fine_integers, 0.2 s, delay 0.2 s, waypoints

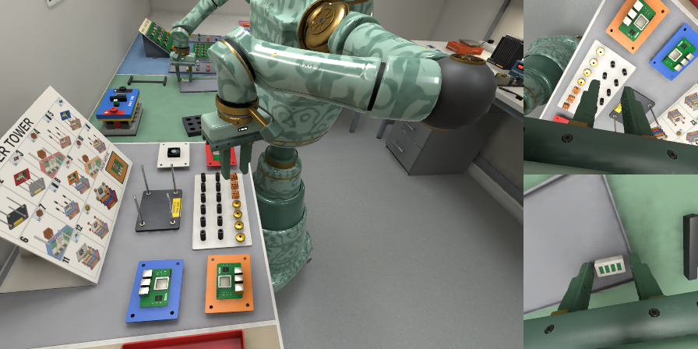R 286 -595 886, 0 0 -100, 98 -21 0, 45. L 292 391 1125, 0 -1 -100, 98 19 0, 28. Base. Camera 407 806 1488, -29 -70 -65, -95 31 9
28595,-59530,88616,-24454,-19697,80,4475,29199,39132,112474,19940,24234,-82,2774,0,0,0

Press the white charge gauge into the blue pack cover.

28617,-59534,88628,-24456,-19701,74,2275,29265,39140,112439,19921,24183,-212,2774,44,13,-7
